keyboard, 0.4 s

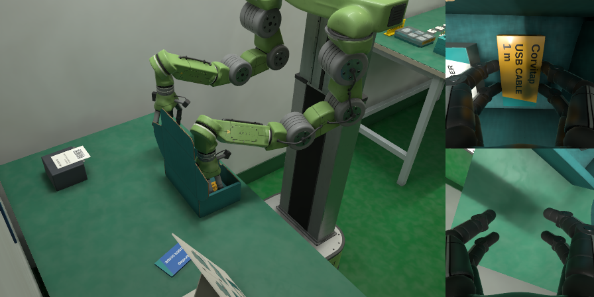R -187 911 1282, 0 100 0, -38 0 -93, 64, tips 18 -40 146, 18 40 147, -18 40 147, -18 -40 146. L -43 1013 1060, 0 100 0, 53 0 -85, 50, tips 18 34 146, 18 -33 146, -18 -32 146, -18 34 146. Base. Camera 1830, 1 62 79, 100 -1 0

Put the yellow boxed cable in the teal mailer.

L> z12 thumb 0 14 1 index 0 -16 1 middle 0 -15 1 ring 0 15 1
